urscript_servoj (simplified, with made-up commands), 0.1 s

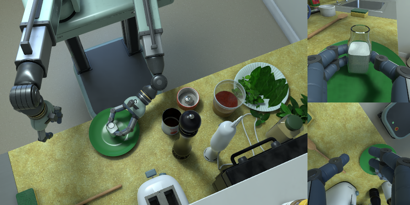R joints 17 109 128 0 -108 -160, 549 -321 1155, 1 0 -100, -80 60 0, 33, tips 0 -25 145, 12 24 146, -12 25 146. L joints -11 66 59 87 -55 -19, 561 -137 961, 33 -90 -28, -94 -34 -2, 30, tips 0 24 145, 12 -23 146, -12 -23 146. Torso joints 715. Camera 985 -146 2187, -35 14 -93, 38 92 0
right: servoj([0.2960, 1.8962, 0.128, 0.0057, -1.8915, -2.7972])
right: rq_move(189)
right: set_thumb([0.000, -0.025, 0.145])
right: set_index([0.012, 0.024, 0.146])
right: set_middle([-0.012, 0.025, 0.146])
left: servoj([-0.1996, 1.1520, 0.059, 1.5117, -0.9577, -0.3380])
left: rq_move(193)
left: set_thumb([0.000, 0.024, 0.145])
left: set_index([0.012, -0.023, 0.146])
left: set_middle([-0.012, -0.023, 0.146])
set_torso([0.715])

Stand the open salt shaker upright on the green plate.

right: set_index([0.012, 0.025, 0.146])
left: servoj([-0.2002, 1.1485, 0.060, 1.5146, -0.9571, -0.3423])
left: rq_move(223)
left: set_thumb([0.000, -0.007, 0.130])
left: set_index([0.012, 0.004, 0.135])
left: set_middle([-0.012, 0.004, 0.136])
